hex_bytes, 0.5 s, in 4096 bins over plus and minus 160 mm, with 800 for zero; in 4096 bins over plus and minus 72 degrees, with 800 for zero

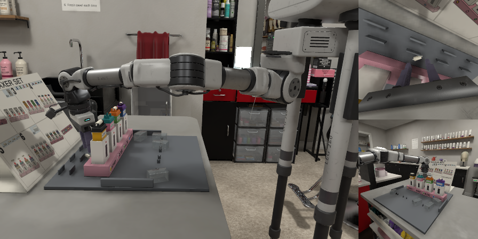R -291 328 847, 12 99 9, -58 0 81, 36. Base. Camera 379, 1 26 96, 100 -2 0

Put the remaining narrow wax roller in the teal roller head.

82E7FA93E800800800D8F800800800
